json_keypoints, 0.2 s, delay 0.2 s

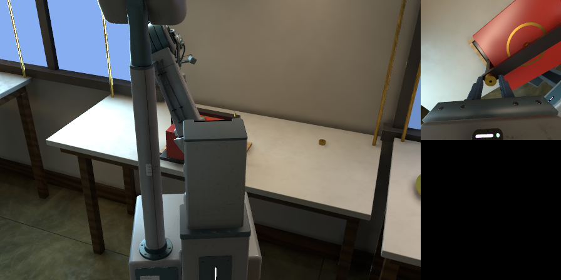R 570 100 202, 0 0 -100, -83 -56 0, 35. Base. Camera -1002 67 939, 86 -6 -50, -7 -100 0
{"arm": {"points": [570.5, 100.5, 322.3, 593.0, 115.6, 202.2, 547.5, 84.7, 202.4]}, "base": [0.0, 0.0, 0.000]}

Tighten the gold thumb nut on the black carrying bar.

{"arm": {"points": [571.3, 100.0, 322.3, 588.1, 96.2, 202.3, 553.8, 103.3, 202.4]}}
